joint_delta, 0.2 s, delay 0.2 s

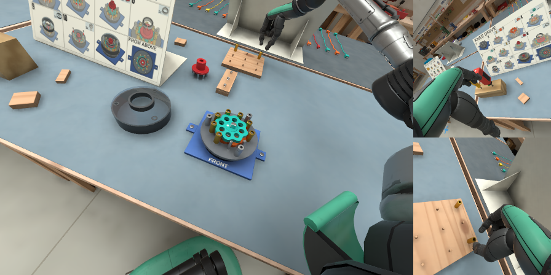R joints 120 63 -85 56 90 -66 -6, 687 -529 868, -1 1 -100, 100 -4 -1, 11, tips 15 28 124, 15 65 125, 7 44 74, -10 40 66, -22 39 59. L joints 136 64 -62 101 95 -92 21, 530 256 1113, 17 -6 -98, -92 34 -18, 96, tips 15 12 123, 21 -106 124, 4 -106 125, -13 -107 122, -28 -104 102. Torso joints 81. Base. Head -26 35. Camera 235 -39 1085, 47 -36 -80, -41 -90 16

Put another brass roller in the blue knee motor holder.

R497500499502496507504500t500500500i500500500m500500500r500500499l500500500 Lt500500500m500500500 B500500500
